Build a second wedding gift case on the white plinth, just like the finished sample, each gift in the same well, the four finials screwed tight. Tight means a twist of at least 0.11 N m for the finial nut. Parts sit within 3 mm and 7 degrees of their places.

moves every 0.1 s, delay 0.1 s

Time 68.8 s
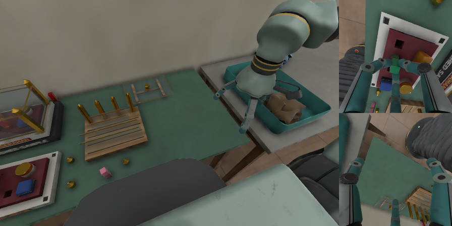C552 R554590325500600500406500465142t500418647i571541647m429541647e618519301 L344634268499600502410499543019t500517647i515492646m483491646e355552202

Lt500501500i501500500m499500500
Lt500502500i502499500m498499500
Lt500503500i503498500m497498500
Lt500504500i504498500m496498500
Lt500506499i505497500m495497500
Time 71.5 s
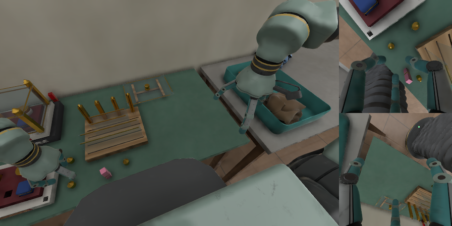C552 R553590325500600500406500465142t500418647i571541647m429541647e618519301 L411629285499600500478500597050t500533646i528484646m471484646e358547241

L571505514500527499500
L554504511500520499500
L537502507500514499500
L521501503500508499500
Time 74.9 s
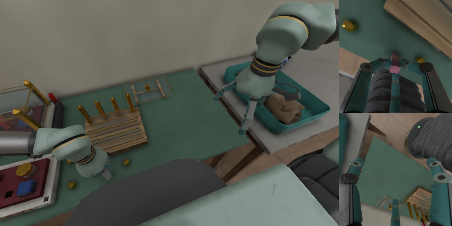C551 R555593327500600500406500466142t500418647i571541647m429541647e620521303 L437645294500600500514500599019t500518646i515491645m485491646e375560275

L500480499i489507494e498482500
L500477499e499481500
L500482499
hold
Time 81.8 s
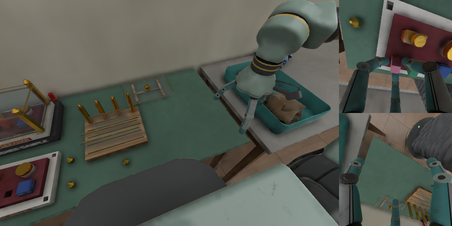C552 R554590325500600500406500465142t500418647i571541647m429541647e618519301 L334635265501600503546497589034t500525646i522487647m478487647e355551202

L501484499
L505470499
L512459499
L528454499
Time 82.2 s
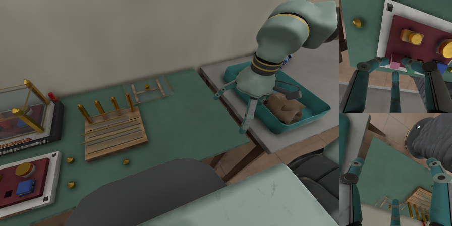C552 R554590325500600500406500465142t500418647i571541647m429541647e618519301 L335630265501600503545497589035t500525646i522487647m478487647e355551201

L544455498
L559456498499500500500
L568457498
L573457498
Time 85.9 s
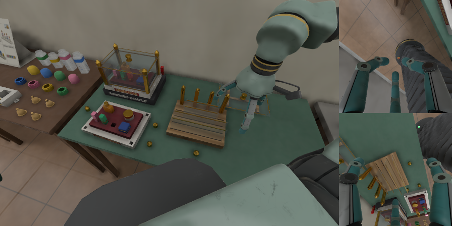C551 R556589328500600500406500465142t500418647i571541647m429541647e621518303 L396590268500600500546500589035t500525646i521487647m478487647e357539210

B512501545
B515502556
B518502566
B519502573
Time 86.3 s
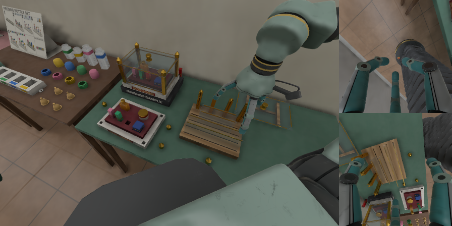C552 R552591328500600500407500464142t500418647i571541647m429541647e620519301 L393591267500600500545500589035t500525646i521487647m478487647e355540210

B520502576
B520503578
B520503577
B519503573
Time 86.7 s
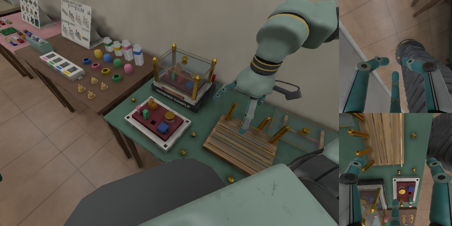C552 R549592331500600500407500463142t500418647i571541647m429541647e617521304 L390592267500600500543500590035t500525646i521487647m478487647e353541210

B518502566
B515501557
B512501546
B509501533
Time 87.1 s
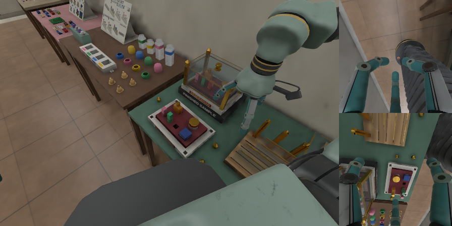C552 R554590327500600500407500464142t500418647i571541647m429541647e621518301 L394590265500600500545500589035t500525646i521487647m478487647e357539208

B506501519
hold
hold
hold
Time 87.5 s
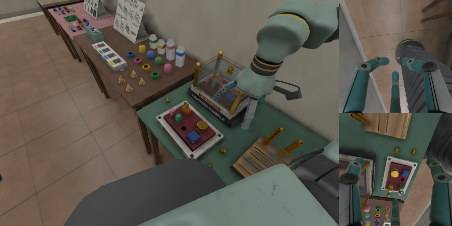C552 R556592326500600500406500465142t500418647i571541647m429541647e621521302 L396593266500600500546500589035t500525646i521487647m478487647e358542207

hold
hold
R501499506t500502500i498499500m502499500
R504498515t500511500i491495500m509495500
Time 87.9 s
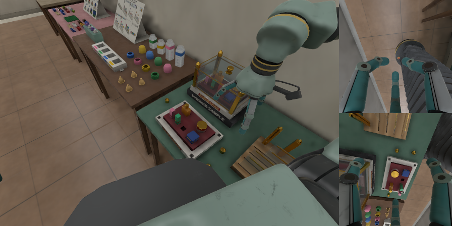C552 R556592326500600500406500465142t500418647i571541647m429541647e621521302 L395593266500600500546500589035t500525646i521487647m478487647e358542207

R508499533500501500500t500512500i490494500m510494500
R512500551500502500500t500511500i491495500m509495500
R515501569t500507499i491495499m509495499
R518501580501503500500t500506500i491495500m509495500
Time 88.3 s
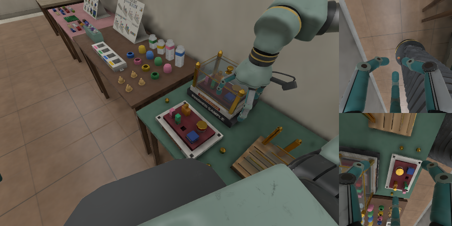C552 R558592337500600499406500466122t500431647i560535647m440535647e619520304 L395593266500600500546500589035t500525646i521487647m478487647e358542208

R520501585501503500500t500505500i491495500m509495500
R520501588501503500500t500506500i490494500m510494500e467496534
R520501589501503500500t500507500i490494500m510494500e462501539
R520501589t500508500i490494500m510494500
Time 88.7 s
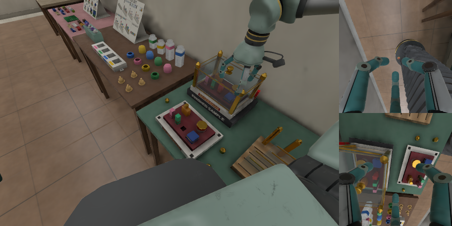C552 R564593363500600499405499469100t500438647i549528647m451528647e611517312 L396593266500600500546500589035t500525646i521487647m478487647e358542207

R519501584501503500500t500508500i490494500m510494500
R517501577t500508500i490494500m510494500
R513501560502502500500t500508500i490494500m510494500
R509500543t500508500i495498500m505498500
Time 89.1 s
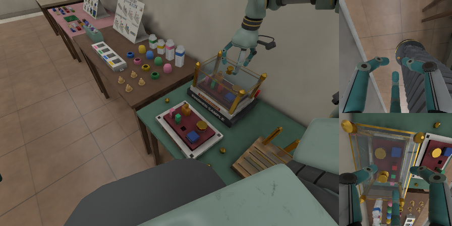C552 R569593389500600499404499472076t500448647i537521647m463521647e597519325 L396593266500600500546500589035t500525646i521487647m478487647e358542207

R505499524t500511500i495497500m505497500
Rt500512500
Rt500504499i493496498m507496498
Rt500514496i479488492m521488492
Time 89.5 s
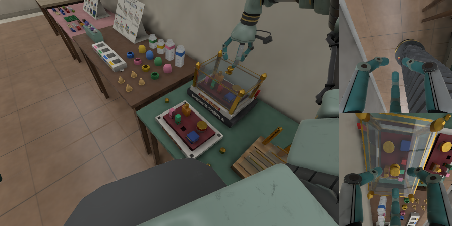C552 R571593398500600500404500473059t500460647i532518647m468518647e589522331 L396593266500600500546500589035t500525646i521487647m478487647e358542207

Rt500504499i495497499m505497499
Rt500515497i487492495m513492495
Rt500497502i512507504m488507504
Rt500496502
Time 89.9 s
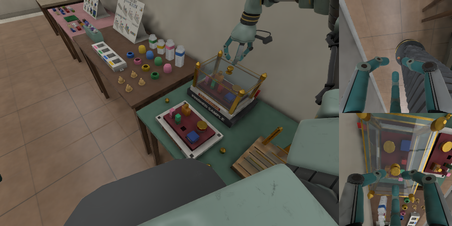C552 R571593398500600500404500473033t500471644i519511643m481511643e589522331 L396593266500600500546500589035t500525646i521487647m478487647e358542207

hold
hold
hold
R501507499
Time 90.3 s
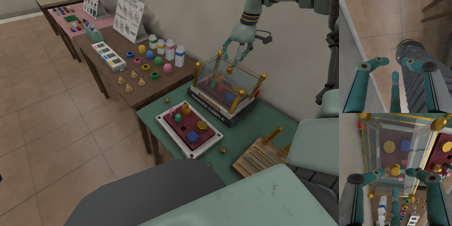C552 R571593398500600500404500473055t500465647i531518647m469518647e589522331 L396593266500600500546500589035t500525646i521487647m478487647e358542207

R501515499500501500500
R501526499
R501532499
R501531499
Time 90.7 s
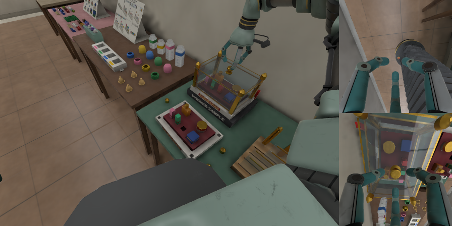C552 R571598398500600500404500473056t500464647i531518647m469518647e589524331 L396593266500600500546500589035t500525646i521487647m478487647e358542207

R501524498
R500514498
R500507498
hold
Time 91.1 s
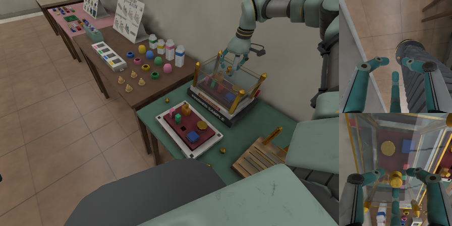C552 R571606398500600500404500473056t500464647i531518647m469518647e589528332 L396593266500600500546500589035t500525646i521487647m478487647e358542207

Rt500504500i496498500m504498500
Rt500505500
Rt500505500i496498500m504498500
Rt500505500i496497500m504497500
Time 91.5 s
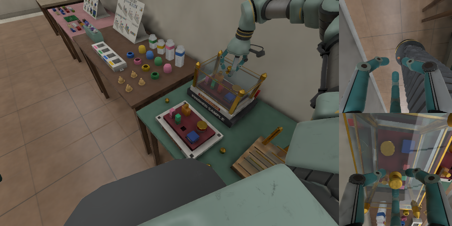C552 R571606398500600500404500473049t500468647i528516647m472516647e590528333 L396593266500600500546500589035t500525646i521487647m478487647e358542207

Rt500505500i496497500m504497500
Rt500505500i496497500m504497500
Rt500505500i496498500m504498500
Rt500505500i496498500m504498500
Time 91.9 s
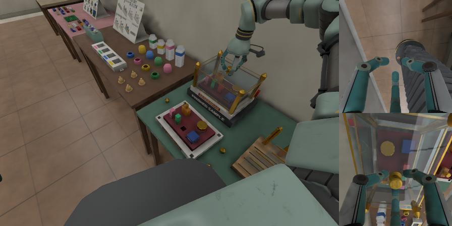C552 R571606398500600500404500473038t500474647i524513647m476513647e590528333 L396593266500600500546500589035t500525646i521487647m478487647e358542207

Rt500505500i496498500m504498500
Rt500505500i496498500m504498500
Rt500505500i496498500m504498500
Rt500505500i496498500m504498500
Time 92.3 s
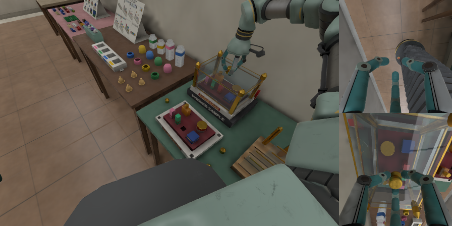C552 R571606398500600500404500473028t500480647i520511647m480511647e590528333 L396593266500600500546500589035t500525646i521487647m478487647e358542207

Rt500505500i496498500m504498500
Rt500501500i496497500m504498500
R500499499i496497500m505497500
Ri495497500m501500500
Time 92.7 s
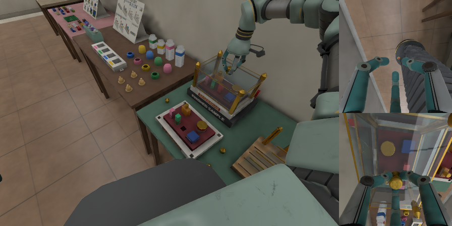C552 R571606398500600500404500473020t500483647i515509647m484509647e590528333 L396593266500600500546500589035t500525646i521487647m478487647e358542207

Ri495498500
Rt500507497i492496496m509495496
Rt500520489i478488484m525486484
Rt500526484i470483475m532481475
Rt500525485i471484477m531482476
Rt500524486i472485478m530483478
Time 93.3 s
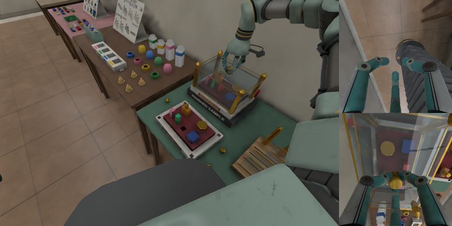C552 R571607398499600500404500473014t500485646i512506646m486508646e590528333 L396593266500600500546500589035t500525646i521487647m478487647e358542207

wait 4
R500497500
hold
hold
Rt500526483i468483473m532480473
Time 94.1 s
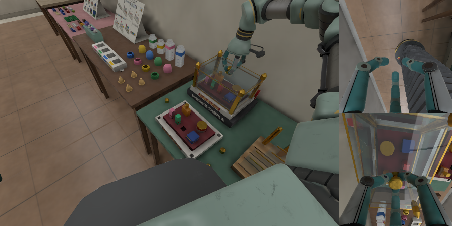C552 R571607398499600500404499474013t500485646i512506646m487508646e590528333 L396593266500600500546500589035t500525646i521487647m478487647e358542207

Rt500529481i465481469m535479469
Rt500532477i463480464m538477464
hold
R500496499t500531478m538477465
R500492499
R500488499e499497500
R499484499
R499480499
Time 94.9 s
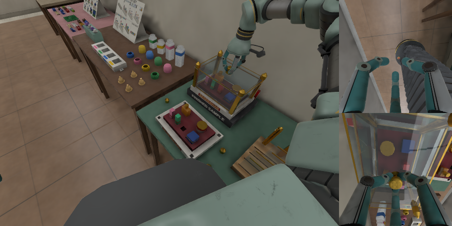C552 R571607397499600500404499473012t500486646i512506646m487508646e590528332 L396593266500600500546500589035t500525646i521487647m478487647e358542207

R496477499
R493476498
R489479497t500531478i463480464m538478464
R486475496
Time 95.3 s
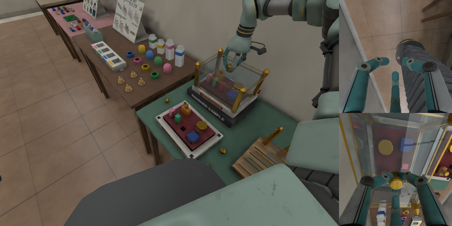C552 R571604397499600500404499473012t500487645i512506645m487508646e590527331 L396593265500600500546500589035t500525646i521487647m478487647e357542206

R485480496
R487485496
R492493496
R496498497
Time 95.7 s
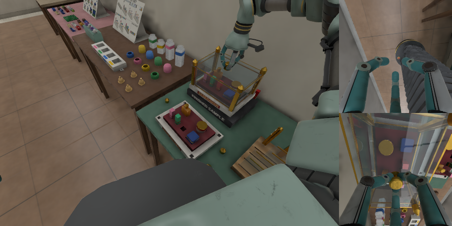C552 R567601397499600500404499473012t500487645i512506646m487508646e588525331 L396593265500600500546500589035t500525646i521487647m478487647e357542206

R498499497
R499499498
R499499498501500499500
R499499497
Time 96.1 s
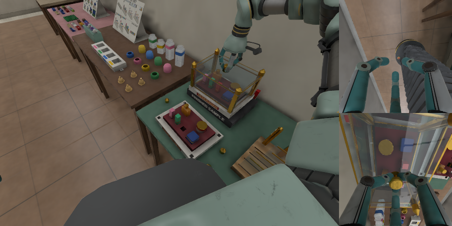C552 R566604397499600500404499473012t500487645i512506646m487508646e588526332 L396593265500600500546500589035t500525646i521487647m478487647e357542206

hold
R498503497t500524485i470483475m531482475
Rt500509496i488494494m512493494
Rt500500499i500501500m500501500
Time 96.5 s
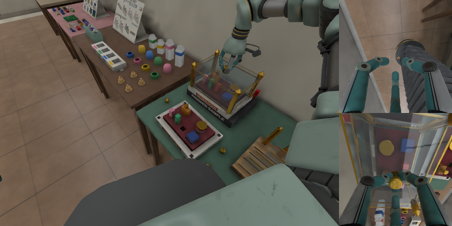C552 R567606397499600501404499474012t500485646i512505646m488507646e588527332 L396593265500600500546500589035t500525646i521487647m478487647e357542206

Rt500499499i501502500m498502500
Rt500500499i502503500m498503500
Rt500500498i503503499m497503499
Rt500494498i510507500m490506500
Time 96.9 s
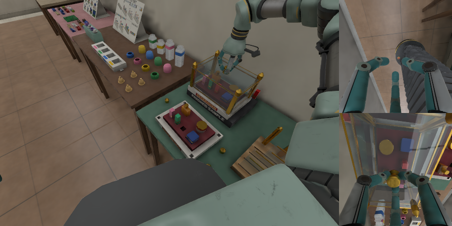C552 R566606397500600501404500473022t500477648i515507646m485509646e588527333 L395593266500600500546500589035t500525646i521487647m478487647e357542207

Rt500494498i511508500m491505500
Rt500495498i508506501
Rt500497499
hold
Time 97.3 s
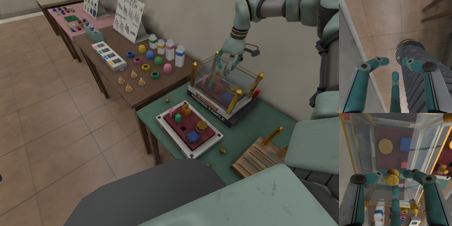C552 R566605398500600501404500473041t500470646i524514646m476514646e588527333 L396593266500600500546500589035t500525646i521487647m478487647e358542207

Rt500501500
Rt500503501
hold
hold
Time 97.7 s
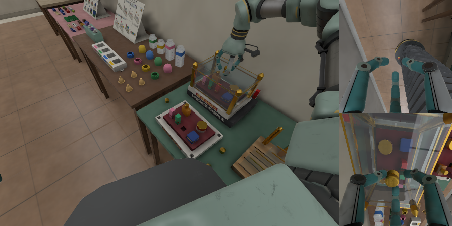C552 R566606397500600500404500473041t500471646i525514647m476514646e588527333 L396593266500600500546500589035t500525646i521487647m478487647e358542207

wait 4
R501500498
hold
hold
hold
R499491499
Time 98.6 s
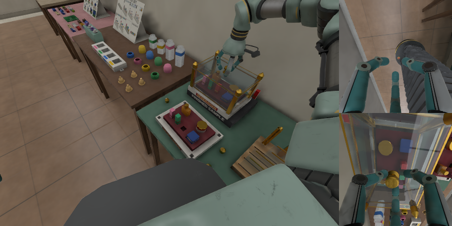C552 R566606397500600500404500473041t500472647i525514647m476514646e588527333 L396593266500600500546500589035t500525646i521487647m478487647e358542207

R499482497
R500470495
R504463489e508481489
R511468476e523482480
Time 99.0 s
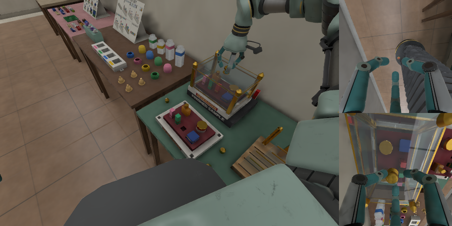C552 R566601396500600500404500473041t500472647i525514647m476514646e588525332 L396593266500600500546500589035t500525646i521487647m478487647e358542207

R520479462
R529493445
R536502433
R539509424e568511443
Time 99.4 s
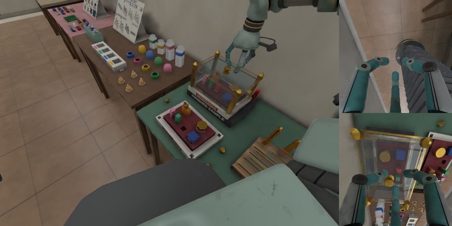C552 R573595385500600501404501474041t500472647i525514647m476514646e598520324 L396593266500600500546500589035t500525646i521487647m478487647e358542207

R538511423e566523441
R531512434e555529448
R524510449e542533459
R518508460e531534469
